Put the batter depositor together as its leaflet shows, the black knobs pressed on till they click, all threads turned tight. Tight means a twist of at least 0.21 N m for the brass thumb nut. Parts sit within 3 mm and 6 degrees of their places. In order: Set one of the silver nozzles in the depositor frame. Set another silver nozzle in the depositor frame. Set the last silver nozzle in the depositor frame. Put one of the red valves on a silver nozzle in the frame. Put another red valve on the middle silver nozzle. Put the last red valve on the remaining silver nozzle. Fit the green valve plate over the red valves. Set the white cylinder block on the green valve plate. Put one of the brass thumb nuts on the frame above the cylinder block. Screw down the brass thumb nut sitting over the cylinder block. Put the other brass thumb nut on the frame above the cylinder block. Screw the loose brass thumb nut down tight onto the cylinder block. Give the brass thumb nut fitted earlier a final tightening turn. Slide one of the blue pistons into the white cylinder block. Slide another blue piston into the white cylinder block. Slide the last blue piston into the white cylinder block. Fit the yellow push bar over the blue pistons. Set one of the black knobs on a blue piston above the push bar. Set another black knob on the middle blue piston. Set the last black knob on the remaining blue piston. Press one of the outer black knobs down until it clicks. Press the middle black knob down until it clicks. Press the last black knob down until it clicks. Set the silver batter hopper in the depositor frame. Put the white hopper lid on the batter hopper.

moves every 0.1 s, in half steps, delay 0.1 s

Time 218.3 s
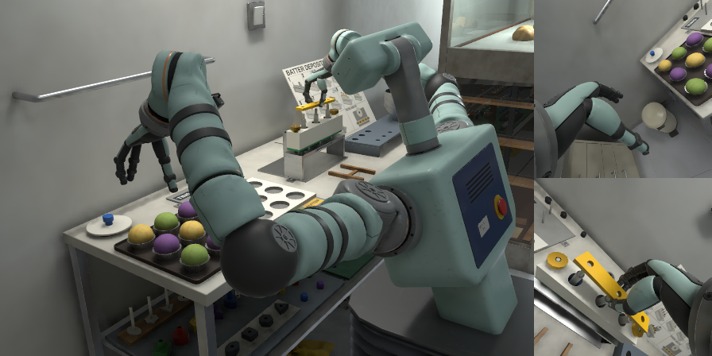C521 R534594646500600500422500562021t513522604i520556605m505555605e618581614 L450578453500600500585500447081t513510603i518411604m503410605e496576386

R501504498506494499500
R501506498
R501508498
R501508498
R501508498
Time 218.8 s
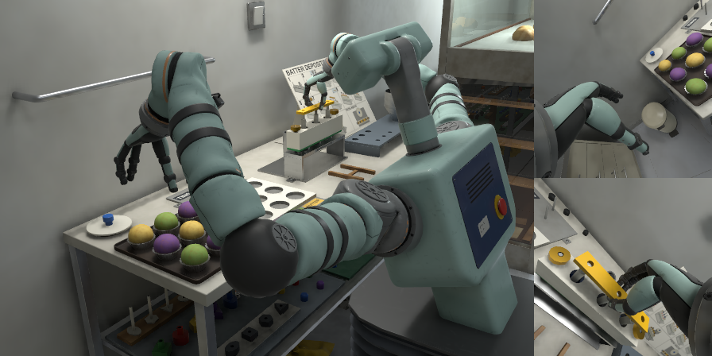C521 R534597646501600503420499560021t513522604i520556605m505555605e619581614 L450578453500600499585500447081t513510603i518411604m503410605e496576386

R502508497
R502508497
R503506499
R503506499
R501508498
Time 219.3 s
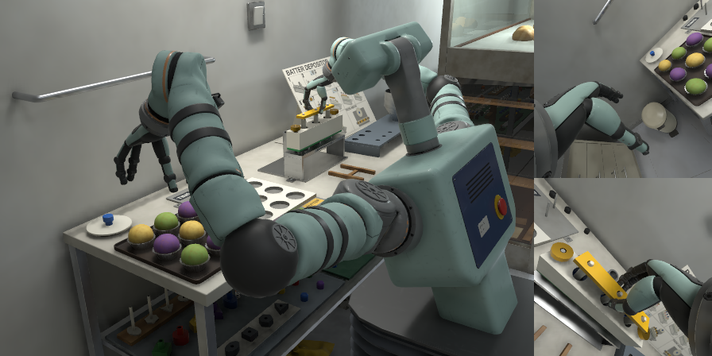C521 R534600646501600503420499560021t513522604i520556605m505555605e620582614 L450578453500600499585500447081t513510603i518411604m503410605e496576387

R501506498
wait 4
Li501500500m501500500
Ri499494499m499490496 Li502500500
Lm502500500
hold
hold
